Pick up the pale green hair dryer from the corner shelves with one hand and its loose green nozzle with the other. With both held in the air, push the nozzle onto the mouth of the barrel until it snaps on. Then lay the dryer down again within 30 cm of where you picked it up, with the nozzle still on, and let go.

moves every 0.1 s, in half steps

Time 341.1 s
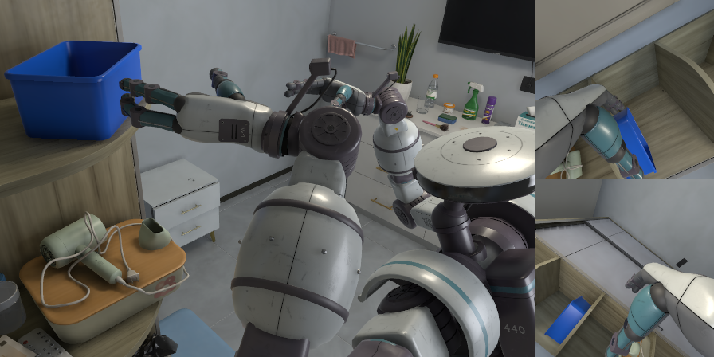C530 R533601533429500430430486570119t521486652i530630654m506630655e636709573 L470554413442489581581499558119t521513652i530370654m506370654e503633301

hold
R496502499t500503501i500497501m500496500 L502504500498500498500t500497501i500503501m500504500
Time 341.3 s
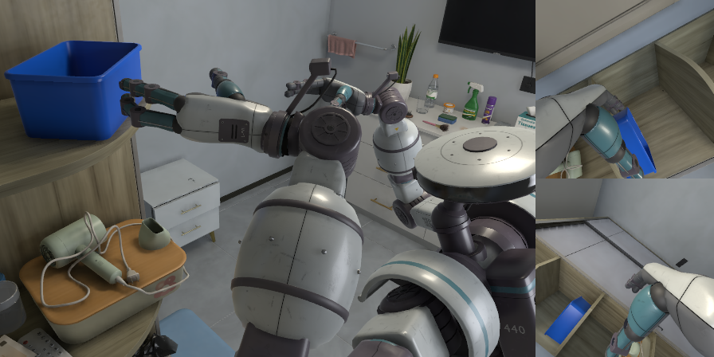C530 R533601533429500430430486570119t521486652i530630654m506630655e636709573 L470554413442489581581499558119t521513652i530370654m506370654e503633301

R489506496502500498500t500507501i500493501m500493500 L506510501496502499500t500493501i500507501m500507500
R477512488503500495500t500510501i500490501m500490500 L511518502489506496500t500490501i500510501m500510500
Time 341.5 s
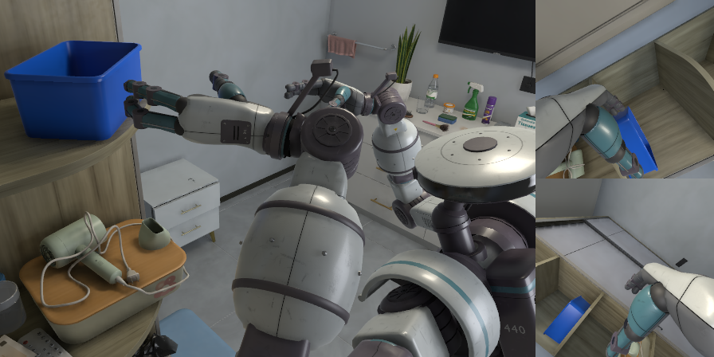C530 R532601533429501430430486570112t521492653i530624655m506625654e635709573 L471556413443491581582499558112t522508653i530376655m506375654e502633301

R464518482504500491500t500503501i500496501m500499500 L513530504480508493500t500489500i500510500m500511500
R446528473508502488500t500516502i500492501m500495500 L514542508474512491500t500490500i500510500m500511500
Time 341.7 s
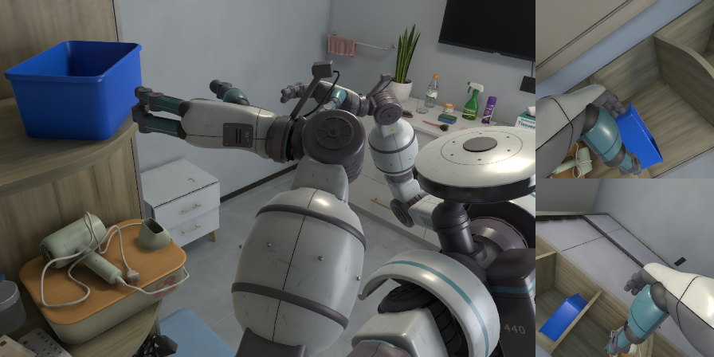C530 R528604531429505430430487570108t521494654i530621655m506623655e633708574 L473559414445499583583502555098t522501653i530383655m506382654e501635302

R433536467510502486500t500501500i500500499m500498500 L516552511472514489500t500493501i500504500m500503500
R424540463511502484500t500500499i500499499m500495500 L513558518470516489500t501473500i500517501m500509500
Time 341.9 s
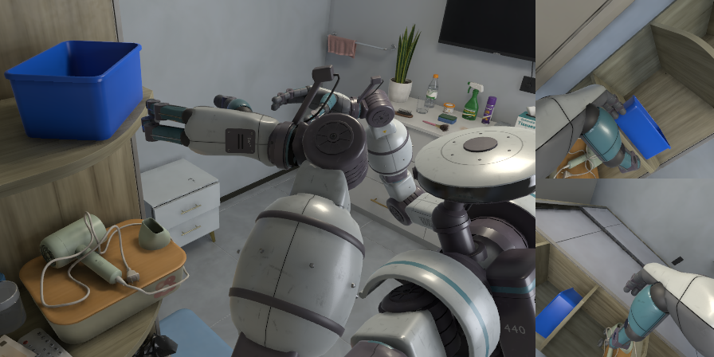C530 R520608527429511430429488570098t521501655i530618655m506620654e630706574 L475566415450510586586504550090t522496654i530387655m506385654e499638303

R418544460511502482500t500496498i500501499m500497500e442478496 L508562523468516490500t500499500i500501500m500502500
R418544460511502482500t500518501i500487501m500492500e440476495 L501562530468518490500t500492500i500505500m500505500
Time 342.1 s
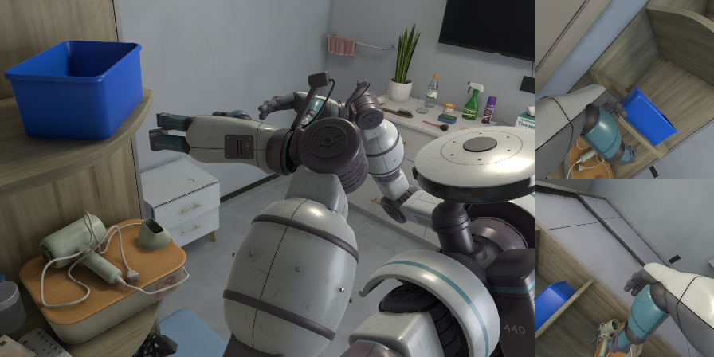C530 R512613523430519431429490570099t521499653i530618655m506618654e624704574 L476573418455522587589506545076t522487654i530393656m506389654e495641306

R417544458513502481500t500499500i500499500m500499500e438476493 L498564535468518492500t499512499i500493499m500498500
R419544458513502481500t500497499 L497548527477514494500
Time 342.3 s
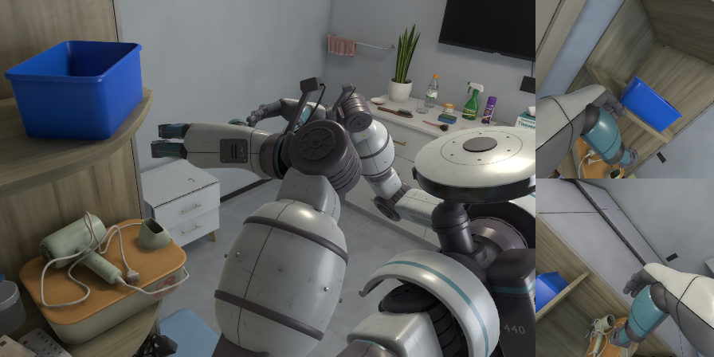C530 R503618518431526432428492569090t521504654i530613655m506615655e618702573 L476580422462533586592508538081t521491654i530390655m506389655e493644308

R419544456511502482500i500506499 L499524514
R419546456511504482500t500497499
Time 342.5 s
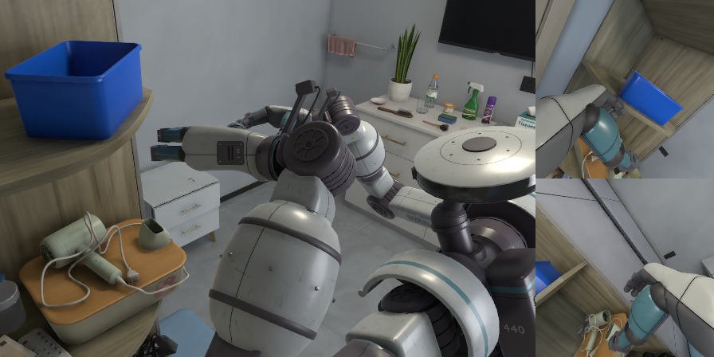C530 R495623514433533434428494570097t521499653i530617655m506617654e611699572 L475581423463535586593508536087t521495653i530388655m506388654e491645310

R421544455513504481500
R423544455513504483500 L502498498
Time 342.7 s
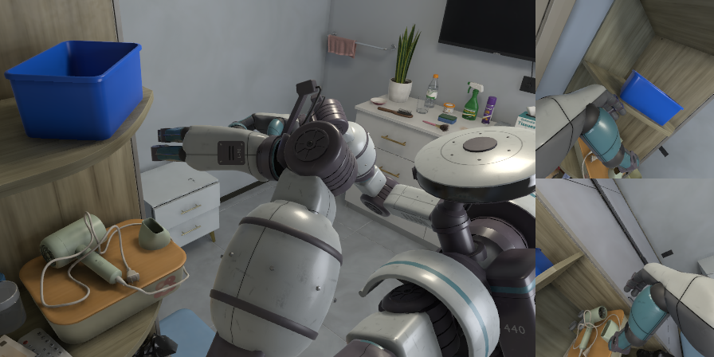C530 R489627510434539436429495570098t521499653i530617655m506617654e605696570 L476581423463535586593508536087t521496653i530388655m506388654e491645310

R421546455513504483500e430476474
R420548454511506482500
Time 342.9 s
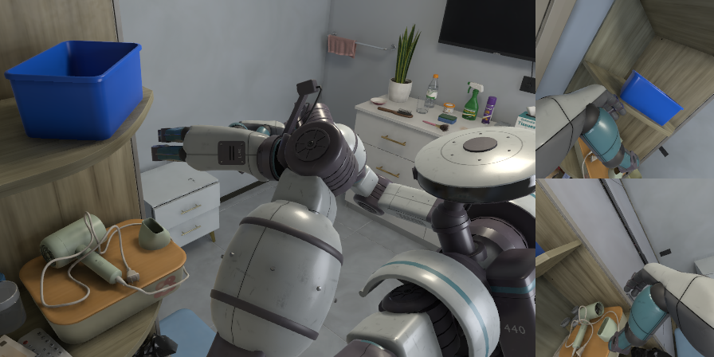C530 R478634505437547439429496571098t521499653i530617655m506617654e598693568 L476581423463535586593508537087t521496653i530388655m506388654e491645310

R420546452511506482500
R422546451513506483500
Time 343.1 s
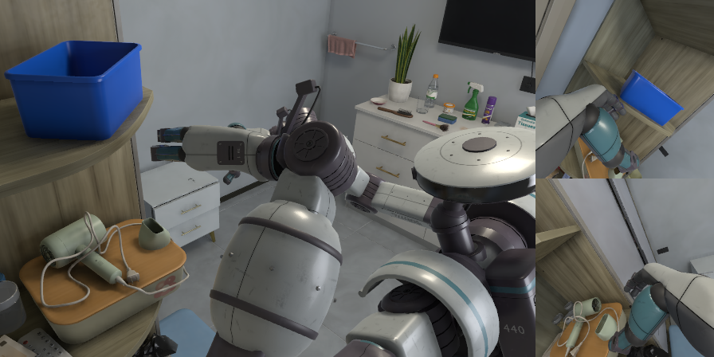C530 R472638501438552441430498572098t521498653i530617655m506617654e591690565 L476581423463535586593508537087t521496653i530388655m506388654e491645309

R422546451513506483500e453430490
R424548451513506483500e469392508
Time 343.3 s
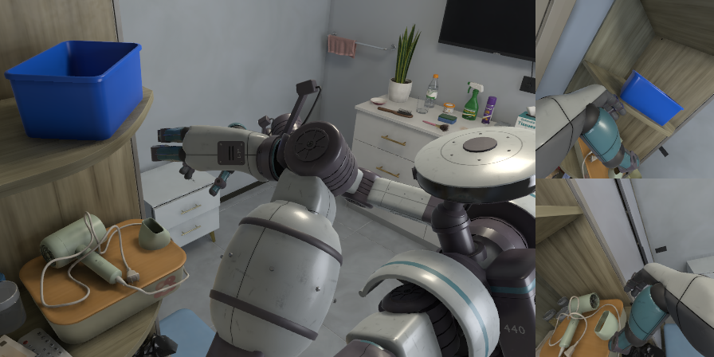C530 R462644494441560446432499573098t521499653i530617655m506617654e585684563 L476581422463535586593508536087t521496653i530388655m506388654e491645310

R429544456511506484500e470382505
R438542460510506486500e461424485
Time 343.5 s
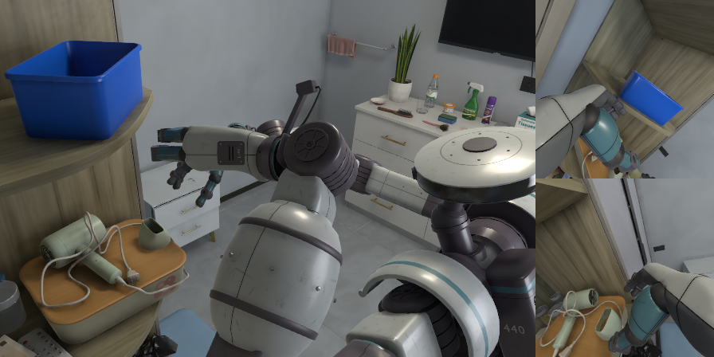C530 R457648491443564449433500574098t521499653i530617655m506617654e582672563 L476581423463535586593508537087t521496653i530388655m506388654e491645310

R449532467508504490500
R463524474507504493500
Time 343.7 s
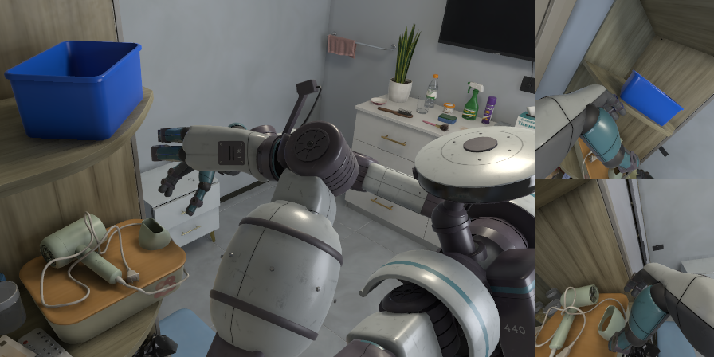C530 R450653487446569452434500575098t521499653i530617655m506617654e577668560 L476581422463535586593508536087t521496653i530388655m506388654e491645310

R475514486505502495500
R489508494
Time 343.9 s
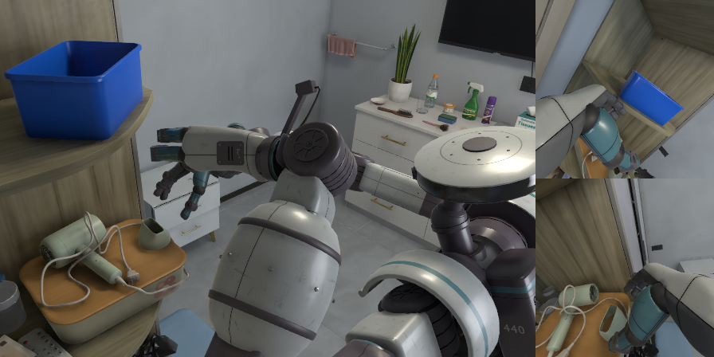C530 R448654486447571454434500575098t521499653i530617655m506617654e574666558 L475581422463535586593508536087t521496653i530388655m506388654e491645310

hold
R500500500500502500500
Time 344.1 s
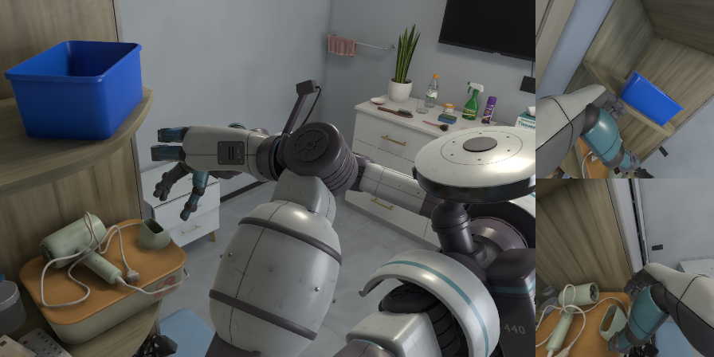C530 R448654485446571454434500576098t521499653i530617655m506617654e574667558 L476581422463535586593508536087t521496653i530388655m506388654e490646310

hold
hold
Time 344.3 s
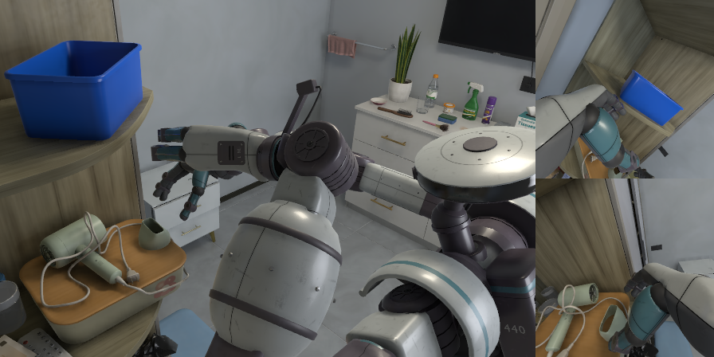C530 R448654485446571454435500576098t521499653i530617655m506617654e574666558 L476581422463535586593508536087t521496653i530388655m506388654e490646310

R495506497
R490514490t500502500i500499500
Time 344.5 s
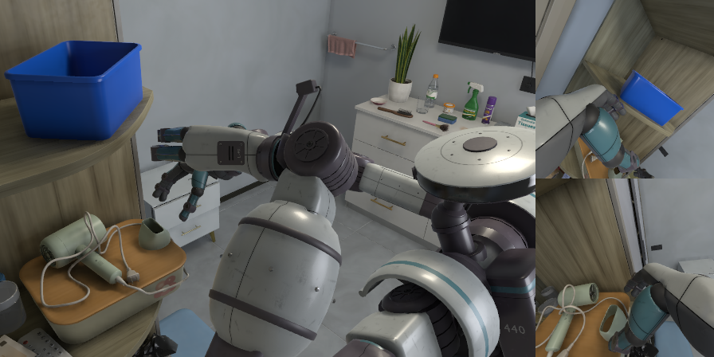C530 R447655485446571454435500576098t521499653i530617655m506617654e574666557 L476581422463535586593508536087t521496653i530388655m506388654e490646310

R481528483t500505500i500496500m500496500
R471540477t500506500i500495500m500495500
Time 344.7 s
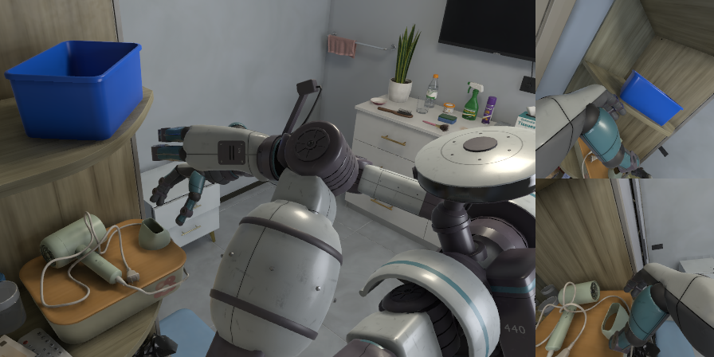C530 R445658483446571454435500576093t521502653i530615654m506615654e572668556 L476581423463535586593508536087t521496653i530388655m506388654e491645310

R469546475i500495500m500495500
R471544473t500507501i500496501m500498500
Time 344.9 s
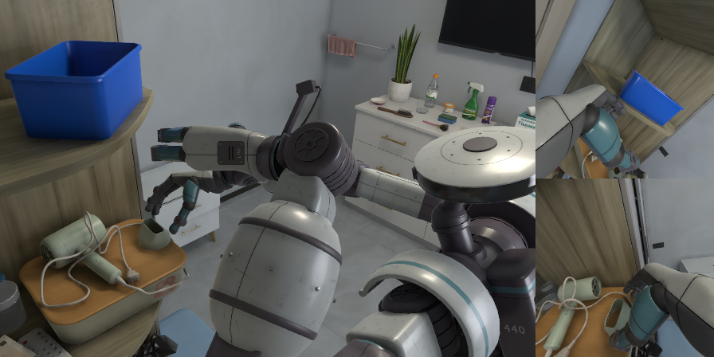C530 R442662481446571454435500576088t521504653i530612654m506613654e570670554 L476581422463535586593508536087t521496653i530388655m506388654e491645310

R476536478500500500500t500501500i500499500m500499500
R480530481
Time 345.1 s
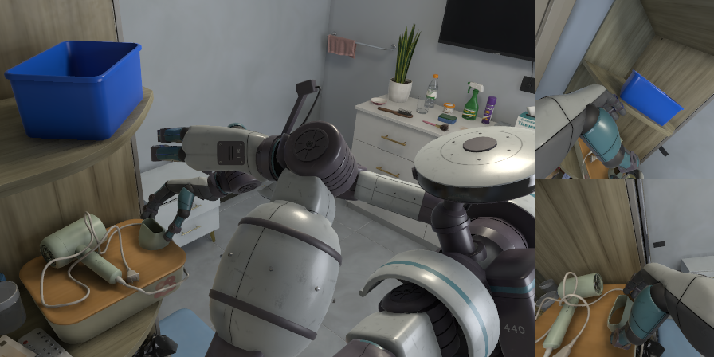C530 R439667478447571454435500576084t521507653i530611655m506612654e568671552 L476581422463535586593508536087t521496653i530388655m506388654e491645310

R486520488
R490514492
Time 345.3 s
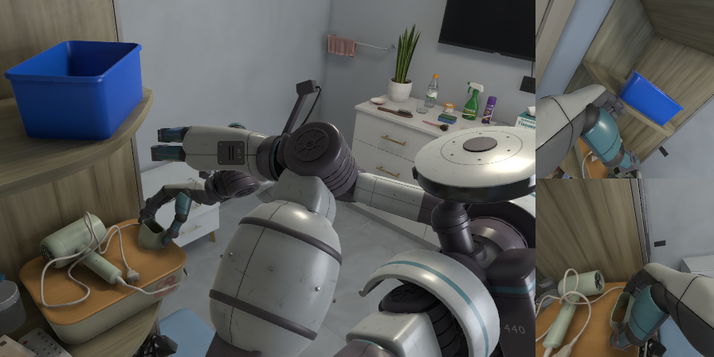C530 R438669477447571454435500576086t521505653i530611655m506612655e567672550 L476581422463535586593508536087t521496653i530388655m506388654e491645310

R495508497
hold
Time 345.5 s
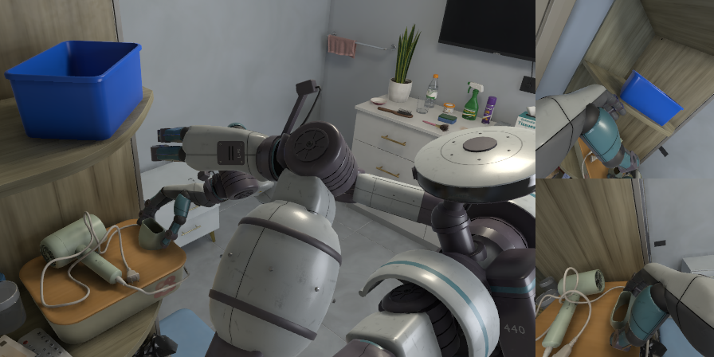C530 R437669476446571454435500576086t521505653i530611655m506612654e567673550 L476581422463535586593508536087t521496653i530388655m506388654e490645310

hold
R500500500t500503500i500497500m500498500
Rt500506500i500494500m500494500
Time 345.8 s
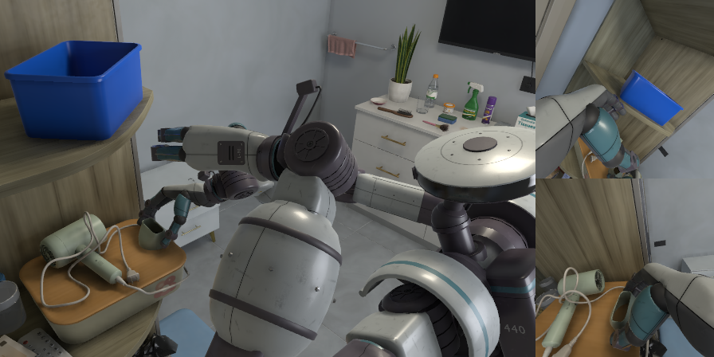C530 R437669476446571454435500576083t521506653i530610654m506611654e567673550 L476581422463535586593508536087t521496653i530388655m506388654e490646310

Rt500509500i500491500m500491500
Rt500511500i500490500m500490500
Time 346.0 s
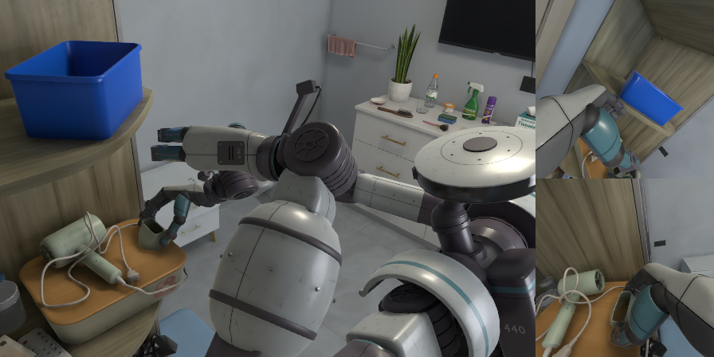C530 R437670476446571454435500576073t521511653i530604655m506605655e567673550 L476581422463535586593508536087t521496653i530388655m506388654e490645310

Rt500512500i500489500m500489500
Ri500493500m500497500
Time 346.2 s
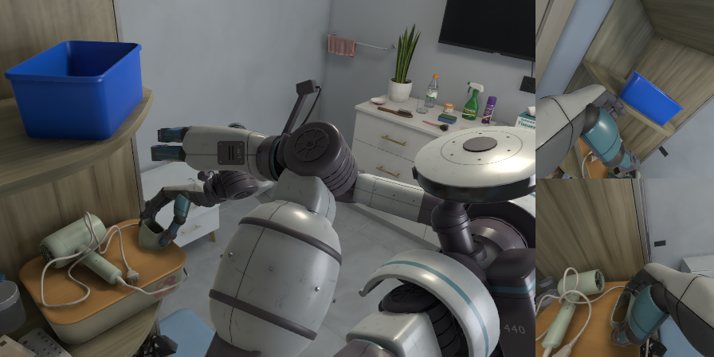C530 R437669476446571454435500576070t521511653i530601655m506602655e567673550 L476581422463535586593508536087t521496653i530388655m506388654e490645310

Rt502533496i500481498m500491498
Rt504553487i499468494m500484496
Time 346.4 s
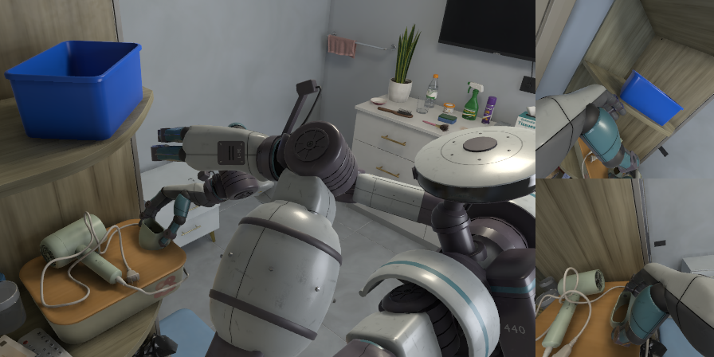C530 R437669476446571454435500576069t521512653i530601655m506603655e567673550 L476581422463535586593508536087t521496653i530388655m506388654e490645310

Rt505556484i499464492m500482495
Rt505557483i499462491m501479495
L498502502498500500500
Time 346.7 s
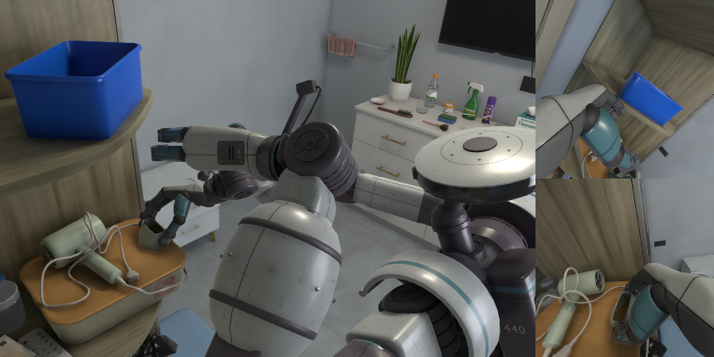C530 R437669476446571454435500576067t522514653i530601655m505603654e567673550 L476581422463535586593508536087t521496653i530388655m506388654e490645310

L497508507496502501500
L497516515494504499500
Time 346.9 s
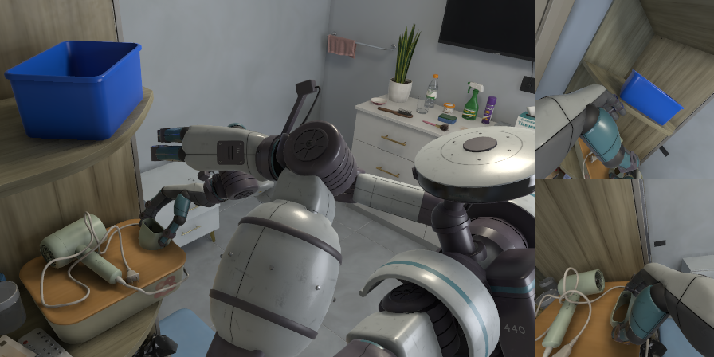C530 R437669476446571454435500576067t522514654i530601655m506603654e567673550 L476582423463536586593509536087t521496653i530388655m506388654e490646310

L491532530490508500500
L487546543484510501500
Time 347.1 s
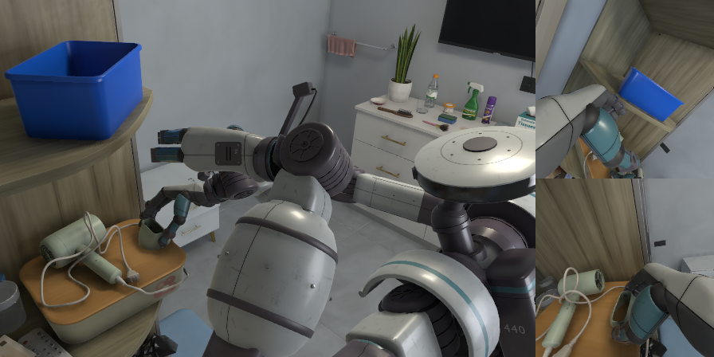C530 R437669476446571454435500576067t522514654i530601655m506603654e567673550 L475585425466539586594510533087t521496653i530388655m506388654e489646311

L480564559480516502500
L475572565476518502500
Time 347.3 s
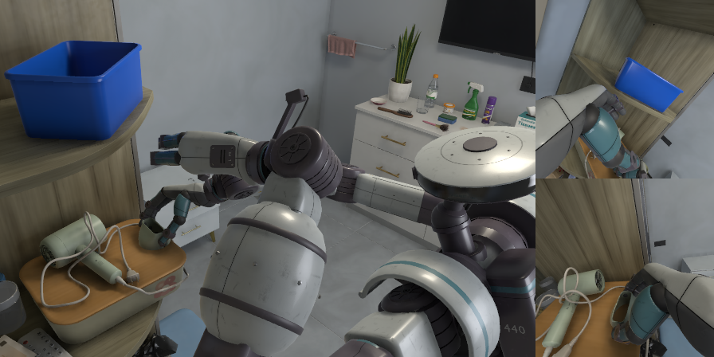C530 R438669476446571454435500576067t522514654i530601655m506603654e567673550 L474591431470545584595513528087t521496653i530388655m506388654e486649315

L467578573474520503500
R498498500 L460576568474518505500
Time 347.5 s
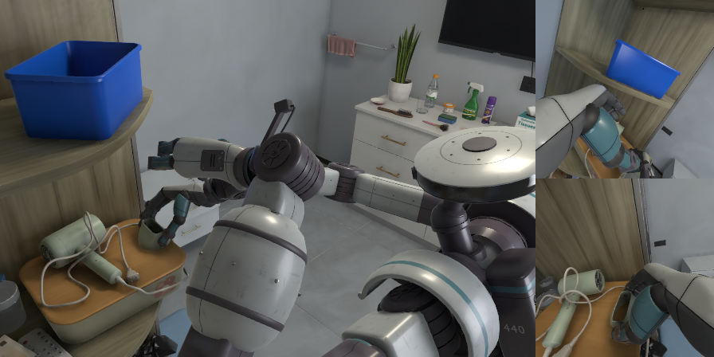C530 R437669476447571454435500576067t522514654i530601655m506603654e567673550 L470600438475552582597516519087t521496653i530388655m506388654e483653318

R500490500 L455574565477518508500
R501478504498500500500 L446572563477518510500
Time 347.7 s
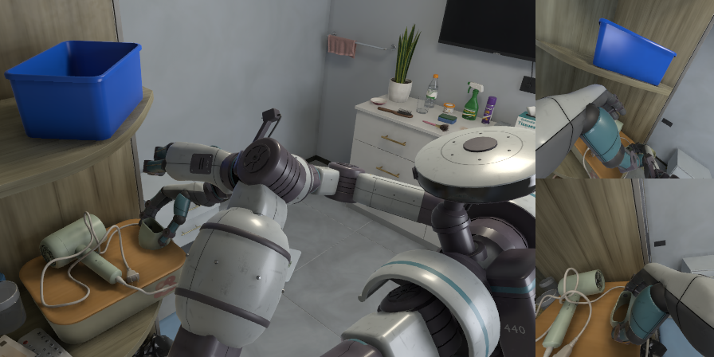C530 R437669476446571454435500576067t522514654i530601655m506603654e567672550 L466608445479559578597520511087t521496653i530388655m506388654e480657322

R502462512496502501500 L436570560478516512500
R509450527492504503500 L431564555476516514500
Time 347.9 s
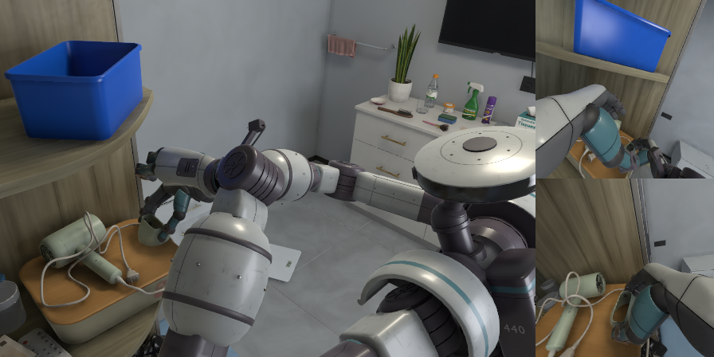C530 R437665477446570453435501576067t522514654i530601655m506603654e567671550 L460615451482564574597524503087t521496653i530388655m506388654e478661324

R517448550485508505500 L428560550477514516500
R523456573479512506500e536518532 L425558546475514519500
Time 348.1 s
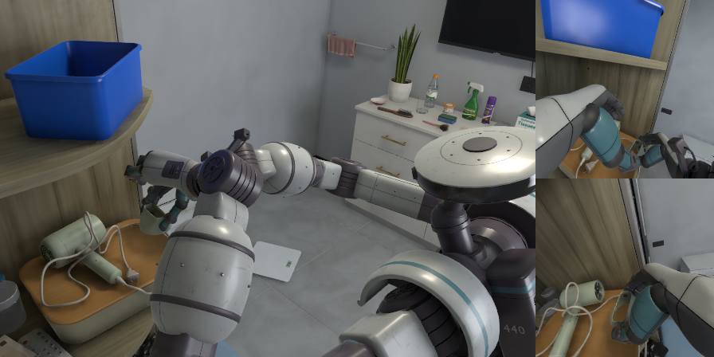C530 R439659482444567452437503578067t522514654i530601655m506603654e569670553 L452622456482570569595529495087t521496653i530388655m506388654e477663326

R525464583477514508500e549504544 L420554543473512521500
R523474579477512508500e556490549 L417548537474510523500
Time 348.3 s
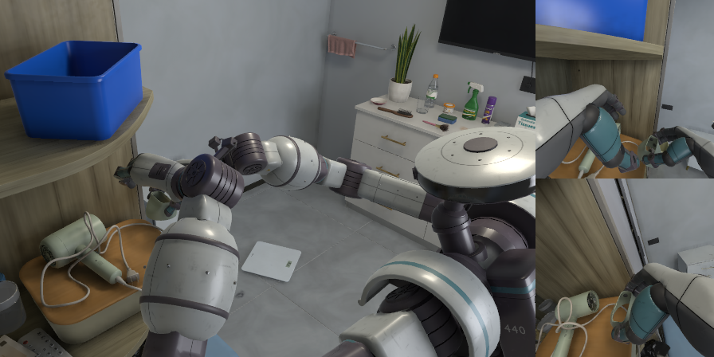C530 R441655490439561449441508581067t522514654i530601655m506603654e574671557 L444628461480575563593535487087t521496653i530388655m506388654e475667330

R517480560483510507500 L422538528472508523500
R513488536489506504500 L429530523472506523500
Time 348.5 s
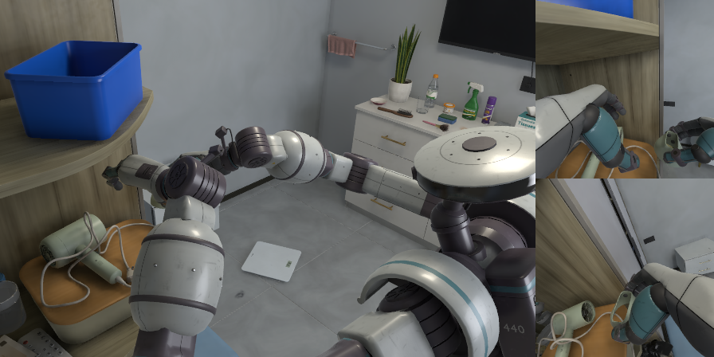C530 R443653497436556448444512582067t522514654i530601655m506603654e579670561 L436633464476579556589541480087t521496653i530388655m506388654e473669333

R507496515 L432524518470504524500
L434520518469502522500
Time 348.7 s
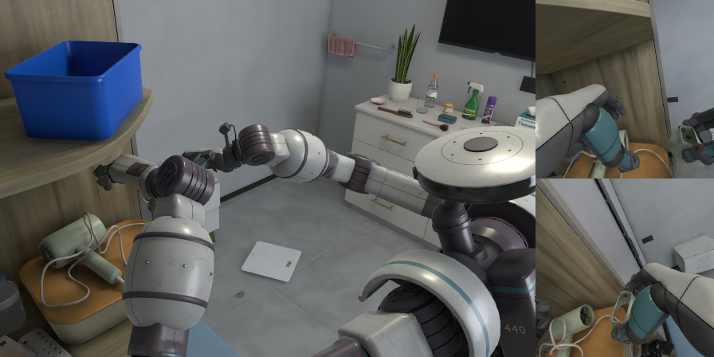C530 R444652499435554447445514582067t522514654i530601655m506603654e580671562 L430635465472582550586544475087t521496653i530388655m506388654e471671338

R498500500 L440514515467500520500
L447512512467498518500
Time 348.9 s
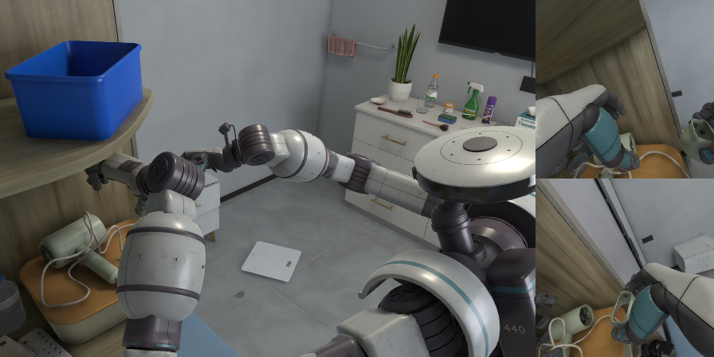C530 R444652499435554447445514582067t522514654i530601655m506603654e580671562 L422638467465586538582548467087t521496653i530388655m506388654e468672344

L453510509465498519500
R502500500 L456510506464498517500
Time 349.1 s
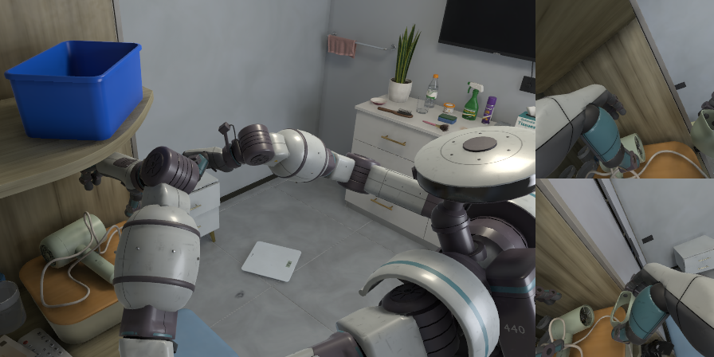C530 R444652499435554447445514582067t522514654i530601655m506603654e580671562 L416639467459587527579548462087t521496653i530388655m506388654e466672349

L458510504466498516500
L462510501468498514500
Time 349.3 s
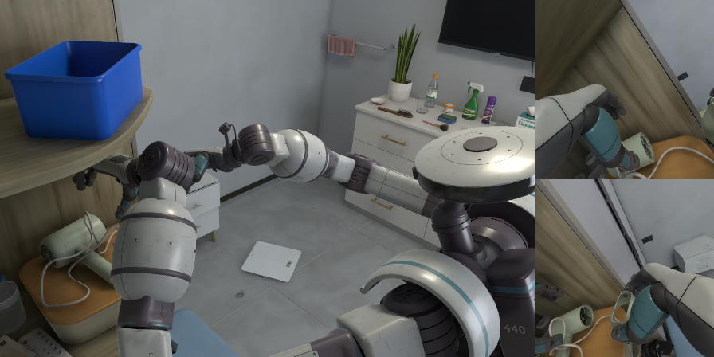C530 R444652499435555447445514582067t522514654i530601655m506603654e580671562 L412640467454588515576547456087t521496653i530388655m506388654e464671353

L469510499472498511500
L475506498477496508500
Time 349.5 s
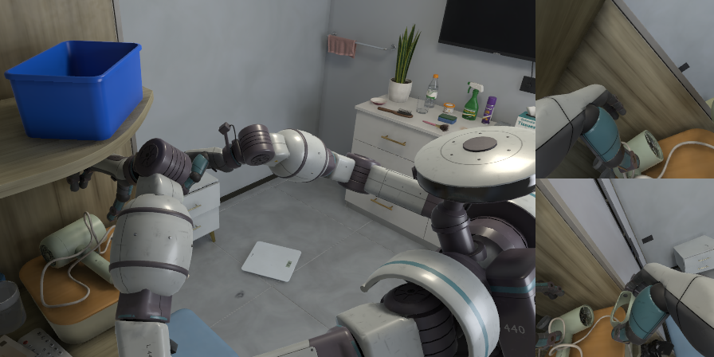C530 R444652499435555447445514582067t522514654i530601655m506603654e580671562 L408641467451587506575545452087t521496653i530388655m506388654e463671356

L485504497485498507500
L491502497491498504500
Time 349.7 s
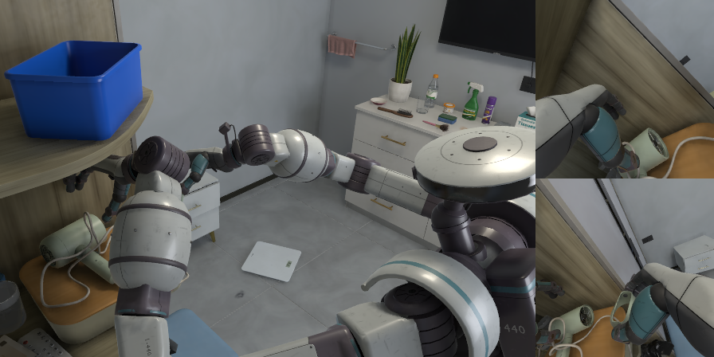C530 R444652499435555447445514582067t522514654i530601655m506603654e580671562 L406642466449586500574544450087t521496653i530388655m506388654e463670358

Rt503556483 L496502499
L498500500498500500500
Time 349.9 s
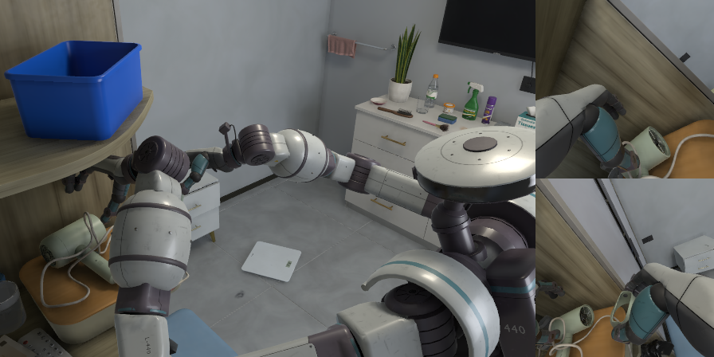C530 R444652499435555447445514582067t521514654i530601655m506603654e580671562 L406642466448586498574544449087t521496653i530388655m506388654e462670358

hold
hold
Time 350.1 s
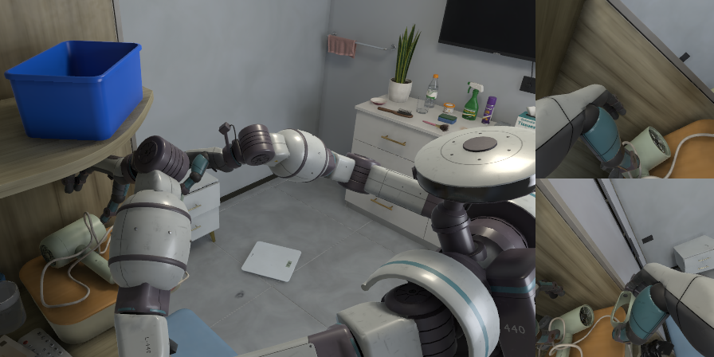C530 R444652499435555447445514582067t520514653i530601655m506603654e580671562 L405642466448586498574543449087t521496653i530388655m506388654e462670358

L498516500
L494534501
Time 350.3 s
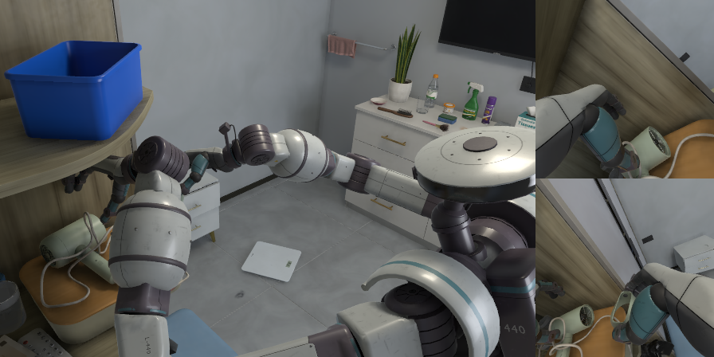C530 R444652499435555447445514582067t520514653i530601655m506603654e580671562 L405642466448586498574543449087t521496653i530388655m506388654e462670358

L490554502
L488566502502498500500
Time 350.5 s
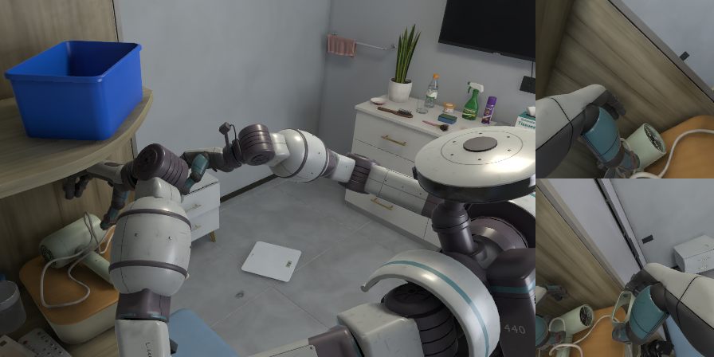C530 R444652499435555447445514582067t520514653i530601655m506603654e580671562 L404648466448585498574543449087t521496653i530388655m506388654e463672356

L487568504
L487562506
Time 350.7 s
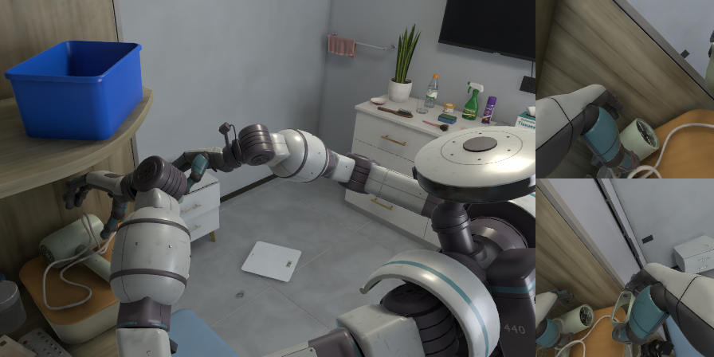C530 R444652499435555447445514582067t520514653i530601655m506603654e580671562 L403655467448586498575544450087t521496653i530388655m506388654e464674353

L489554508
L491546508t501501500
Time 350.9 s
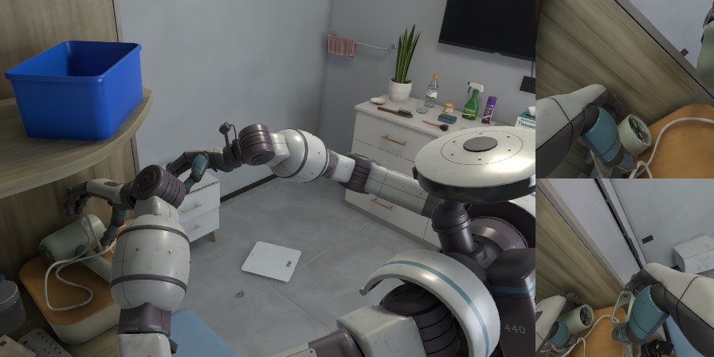C530 R444652499435554447445514582067t520514653i530601655m506603654e580671562 L402660468449586498575543450087t521495653i530388655m506388654e465675352

Rt506556483 L492532503
L494520501
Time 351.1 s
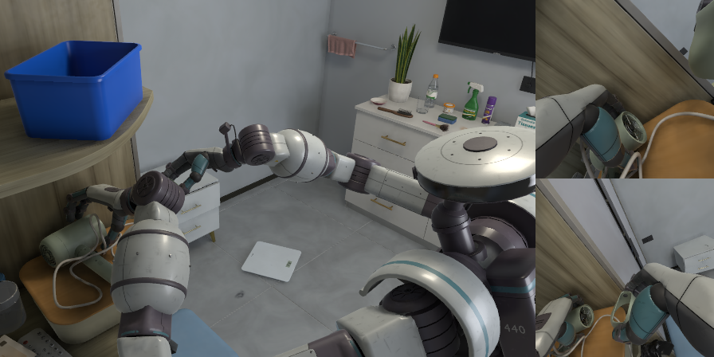C530 R444652499435555447445514582067t520514653i530601655m506603654e580671562 L401664468449586498575543450088t522496653i530388655m506388654e465676352

L498508500t500501500
hold
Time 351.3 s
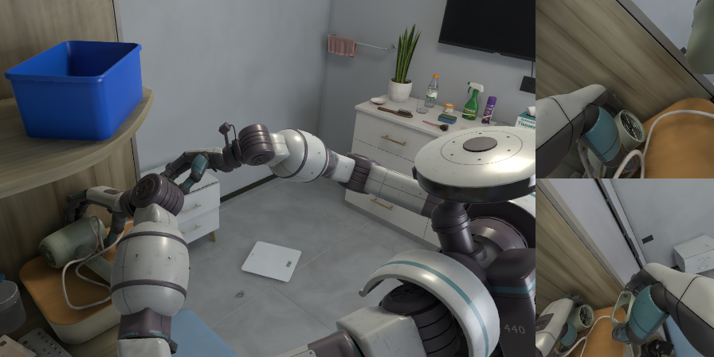C530 R444652499435555447445514582067t521514654i530601655m506603654e580671562 L401665468449586498575543450087t521496653i530388655m506388654e465676352

Lt500499500i500501500m500502500
Lt500495500i500505500m500505500
